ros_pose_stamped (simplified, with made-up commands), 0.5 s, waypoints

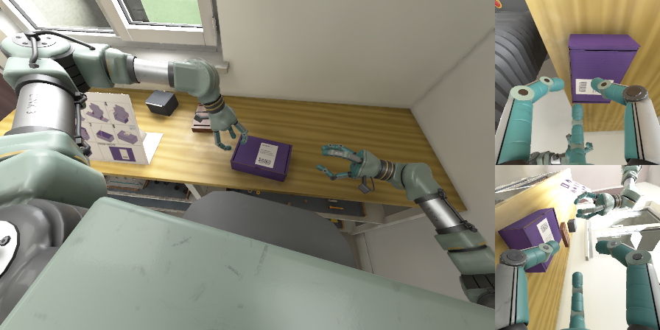R 447 -149 207, 12 99 -10, 62 1 79, 59, tips 0 -38 147, 33 19 147, -32 19 147. L 447 162 187, 0 -31 -95, 87 47 -15, 45, tips 0 31 147, 26 -15 146, -26 -15 146. Base. Head 15 59. Camera 91 17 660, 49 13 -86, 26 -97 0
right_pose: {position: {x: 0.4468, y: -0.1490, z: 0.2071}, orientation: {x: -0.280, y: -0.687, z: -0.646, w: 0.179}}
right_gripper: {position: 0.0590}
right_thumb: {thumb_x: 0.0000, thumb_y: -0.0376, thumb_z: 0.1466}
right_index: {index_x: 0.0326, index_y: 0.0190, index_z: 0.1466}
right_middle: {middle_x: -0.0323, middle_y: 0.0186, middle_z: 0.1466}
left_pose: {position: {x: 0.4473, y: 0.1616, z: 0.1868}, orientation: {x: 0.498, y: 0.853, z: -0.136, w: 0.079}}
left_gripper: {position: 0.0448}
left_thumb: {thumb_x: 0.0000, thumb_y: 0.0306, thumb_z: 0.1468}
left_index: {index_x: 0.0263, index_y: -0.0153, index_z: 0.1463}
left_middle: {middle_x: -0.0261, middle_y: -0.0151, middle_z: 0.1465}
base: {forward: 0.0000, left: 0.0000, turn_left: 0.000}
head: {pan: 0.262, tilt: 1.032}

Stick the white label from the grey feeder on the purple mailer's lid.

right_pose: {position: {x: 0.4467, y: -0.1495, z: 0.2070}, orientation: {x: -0.280, y: -0.687, z: -0.646, w: 0.179}}
right_gripper: {position: 0.0591}
right_thumb: {thumb_x: 0.0000, thumb_y: -0.0380, thumb_z: 0.1464}
right_index: {index_x: 0.0324, index_y: 0.0192, index_z: 0.1465}
right_middle: {middle_x: -0.0324, middle_y: 0.0186, middle_z: 0.1465}
left_pose: {position: {x: 0.4428, y: 0.2002, z: 0.2094}, orientation: {x: 0.498, y: 0.854, z: -0.134, w: 0.075}}
left_gripper: {position: 0.0444}
left_thumb: {thumb_x: 0.0000, thumb_y: 0.0308, thumb_z: 0.1468}
left_index: {index_x: 0.0267, index_y: -0.0160, index_z: 0.1466}
left_middle: {middle_x: -0.0262, middle_y: -0.0148, middle_z: 0.1470}
head: {pan: 0.259, tilt: 1.032}
